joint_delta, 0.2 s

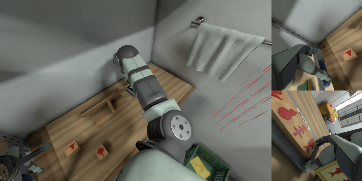R joints 113 30 -17 60 27 -88 127, 395 -497 904, 3 19 -98, -98 22 1, 69, tips 12 -2 104, 20 79 105, 5 79 105, -8 35 50. L joints 153 12 56 132 52 -2 24, 411 60 1057, -1 0 -100, -100 -1 1, 81, tips 13 10 103, 18 -89 104, 3 -89 105, -11 -90 102. Torso joints 736. Base. Head -59 49. Camera 95 -69 1467, 34 -56 -75, -85 -52 0

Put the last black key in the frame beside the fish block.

R500500500500500500500504t500499500i500503500m500503500r500499505 B500500500 E501500
